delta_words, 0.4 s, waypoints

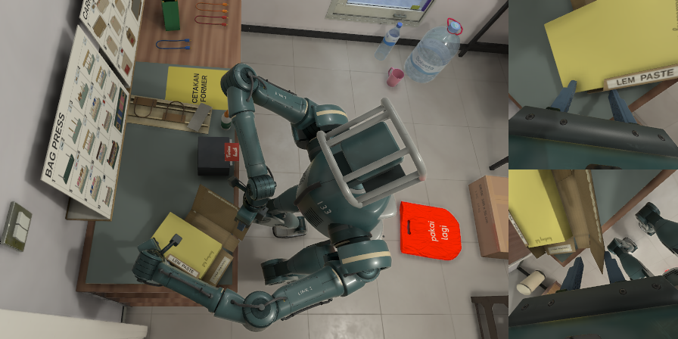R 107 1128 316, -11 98 -18, 50 21 84, 38. L -146 1192 219, 3 95 31, 52 25 -82, 60. Base. Camera 1259, 11 91 40, 99 -12 0

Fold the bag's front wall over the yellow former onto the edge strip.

R away 1 tipaway 0 close 6 L down 2 tipaway 0 close 1 B500500500
